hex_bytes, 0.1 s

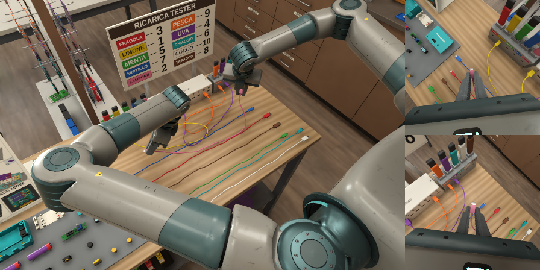R 163 745 774, 12 92 38, 96 -1 -28, 15. L -171 769 512, -39 92 0, 1 0 100, 11. Base. Camera 876, 1 80 60, 100 -1 0

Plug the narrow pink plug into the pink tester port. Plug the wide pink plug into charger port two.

7796FA7D3859803732FFF8418187E07B28018C7FFD800800800
